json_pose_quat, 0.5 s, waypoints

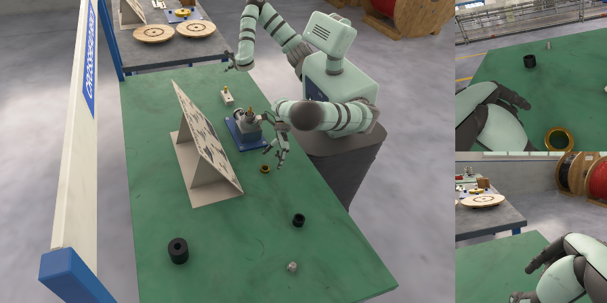R 404 -379 139, 50 -50 -71, -71 -70 0, 16, tips 12 19 104, 13 60 106, 5 36 62. L 401 180 51, 55 15 -82, 25 -97 0, 54, tips 13 7 104, 13 -83 105, 5 -37 62. Base. Camera 799 834 849, -22 -67 -71, -95 30 1
{"right": {"position": [0.404, -0.379, 0.139], "rotation": [0.145, 0.853, -0.357, 0.352], "gripper": 0.016, "thumb": [0.012, 0.019, 0.104], "index": [0.013, 0.060, 0.106], "middle": [0.005, 0.036, 0.062]}, "left": {"position": [0.401, 0.180, 0.051], "rotation": [0.040, -0.947, -0.119, -0.296], "gripper": 0.054, "thumb": [0.013, 0.007, 0.104], "index": [0.013, -0.083, 0.105], "middle": [0.005, -0.037, 0.062]}, "base": [0.000, 0.000, 0.000]}

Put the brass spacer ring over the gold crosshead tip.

{"right": {"index": [0.013, 0.059, 0.106]}, "left": {"gripper": 0.033, "thumb": [0.013, -0.010, 0.105], "index": [0.013, -0.070, 0.106], "middle": [0.005, -0.036, 0.061]}}
